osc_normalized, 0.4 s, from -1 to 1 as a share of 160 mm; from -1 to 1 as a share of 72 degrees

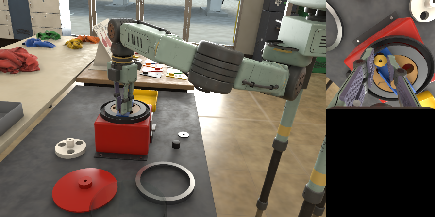R 713 -21 178, 0 1 -100, 84 -55 0, 23. Base. Camera 568 794 554, 1 -91 -42, -100 -4 6

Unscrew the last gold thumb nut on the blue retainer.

[0.000, 0.000, 0.000, -0.005, -0.002, -0.161, 0.37, 0.000, 0.000, 0.000]
